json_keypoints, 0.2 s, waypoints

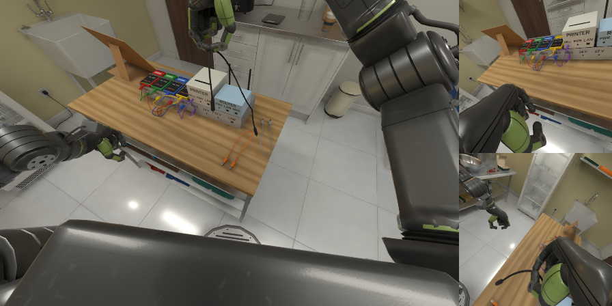R 458 99 439, -18 5 -98, 25 97 1, 0, tips 18 38 106, 19 51 108, 7 45 64, -10 43 56, -22 42 51. L 323 375 195, 10 -23 -97, -90 -43 1, 9, tips 18 -30 106, 18 -64 108, 6 -43 74, -10 -40 67, -21 -39 59. Base. Head 7 57. Camera 92 11 604, 54 7 -84, 12 -99 0
{"right": {"points": [479.1, 92.5, 556.8, 455.1, 89.3, 438.8, 460.2, 108.7, 438.9], "thumb": [17.6, 37.8, 106.4], "index": [19.1, 51.1, 108.1], "middle": [6.6, 44.7, 63.5], "ring": [-10.2, 43.2, 56.1], "little": [-21.8, 41.5, 51.0]}, "left": {"points": [310.5, 402.4, 311.2, 309.5, 368.5, 195.2, 335.8, 380.9, 195.0], "thumb": [17.8, -29.8, 106.1], "index": [17.6, -64.5, 107.6], "middle": [6.5, -43.1, 74.3], "ring": [-9.8, -40.5, 66.5], "little": [-21.5, -38.7, 59.2]}, "base": [0.0, 0.0, 0.000], "head": [0.122, 0.991]}

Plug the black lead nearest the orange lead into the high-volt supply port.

{"right": {"points": [479.1, 93.0, 556.7, 455.0, 89.6, 438.7, 460.2, 109.5, 438.9], "thumb": [18.5, 42.9, 104.1], "index": [20.2, 45.9, 104.8], "middle": [6.5, 44.7, 62.9], "ring": [-10.3, 43.4, 55.8], "little": [-21.2, 40.7, 51.7]}, "left": {"points": [310.8, 402.0, 311.6, 309.9, 368.1, 195.5, 336.1, 380.6, 195.3], "index": [17.3, -64.9, 107.4], "middle": [6.4, -43.2, 74.5], "ring": [-9.9, -40.7, 65.9], "little": [-20.8, -38.6, 58.7]}}
